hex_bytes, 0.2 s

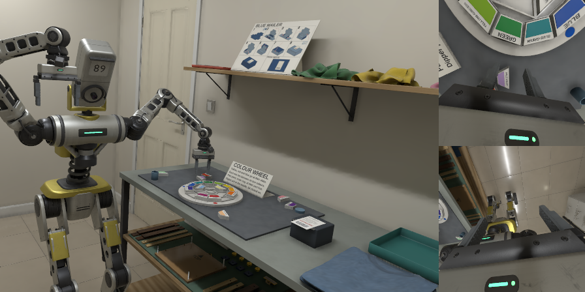R -525 147 1183, 0 100 0, -76 0 -65, 110. L -43 524 1812, 1 100 -6, -97 0 -24, 51. Base. Camera 598, 2 20 98, 100 -9 0

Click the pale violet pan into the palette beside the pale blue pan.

80080080080080080000063C79888B81B78561C8A1800800800
